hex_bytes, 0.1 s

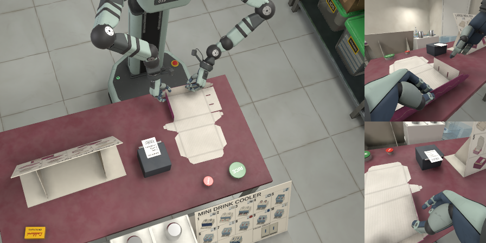R 121 1781 993, 65 76 8, -44 46 -77, 20, tips 13 16 105, 13 62 105, 5 37 62, -8 34 55. L 222 1828 1069, -67 72 -15, -20 2 98, 0, tips 13 -30 103, 17 -37 104, 5 -39 102, -10 -39 103. Base. Camera 1876, 10 90 44, 99 -11 0

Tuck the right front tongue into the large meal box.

7E18008018097CB71DCC38078417ED80E79D7E77FD8017E98017FF7F2800800800800800800FFF800800800800800800800800800800800800800800800
